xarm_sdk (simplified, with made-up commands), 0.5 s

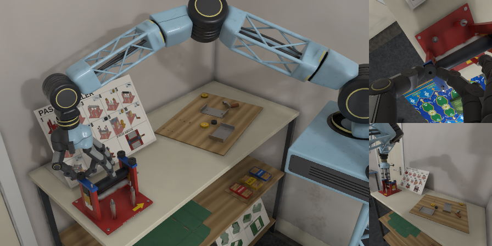R 693 535 1019, 1 -3 -100, -63 -77 2, 19, tips 0 -23 175, 30 95 176, 0 20 178, -30 95 176. Camera -66 1014 1707, 51 -68 -52, -80 -60 -1
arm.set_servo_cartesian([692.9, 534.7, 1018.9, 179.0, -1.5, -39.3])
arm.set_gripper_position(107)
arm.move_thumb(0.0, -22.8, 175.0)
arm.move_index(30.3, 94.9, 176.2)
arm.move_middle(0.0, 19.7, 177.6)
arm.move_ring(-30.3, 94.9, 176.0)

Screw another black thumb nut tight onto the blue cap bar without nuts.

arm.set_servo_cartesian([693.0, 535.0, 1018.8, 179.0, -1.5, -61.1])
arm.set_gripper_position(26)
arm.move_thumb(0.0, -4.3, 168.0)
arm.move_index(30.3, 95.2, 176.1)
arm.move_middle(0.0, -9.8, 164.2)
arm.move_ring(-30.3, 95.4, 175.8)
